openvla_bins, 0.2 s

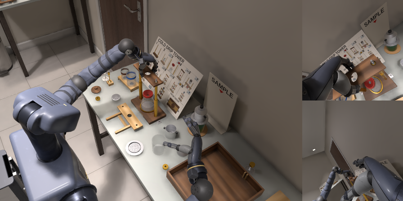R 91 113 1038, -70 -48 53, 63 -77 13, 96, tips 15 -12 123, 21 106 124, 4 106 125, -13 107 122, -28 104 102. L -16 -141 1464, -1 68 73, -84 39 -37, 50, tips 15 -14 124, 24 -79 125, 6 -79 125, -10 -42 56, -22 -41 51. Base. Camera 1251, 0 -68 -73

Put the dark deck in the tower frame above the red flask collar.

128 128 128 128 128 128 255 128 128 128 128 128 128 128 128 128 128 128 128 128 128 128 128 135 136 128 128 128 93 128 128 128 128 128 128 128 128 128 128 128 128 128 128 128 128 128 128
